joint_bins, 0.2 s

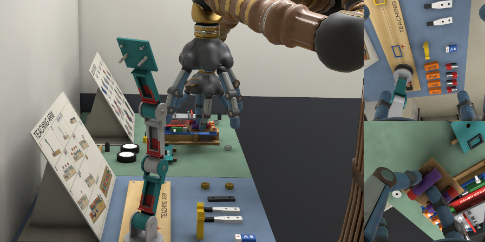R joints -60 100 118 136 -71 -62 -3, 479 -221 100, 8 -1 -100, 23 -97 2, 15, tips 0 -19 180, 130 0 171, 0 16 178, -127 0 173. L joints 75 88 -81 135 95 -98 99, 479 333 287, 0 0 -100, -78 -63 0, 195, tips 0 110 179, 110 0 179, 0 -110 179, -110 0 179. Torso joints 391. Base. Camera 506 1751 652, 2 -96 -27, -100 -2 2

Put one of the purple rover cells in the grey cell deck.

148 132 114 121 110 122 131 0 128 128 128 128 128 128 128 128 128 128 128 128 129 128 128 128 128 128 128 255 128 128 128 128 128 128 128 128 128 128 128 128 128 128 128 128
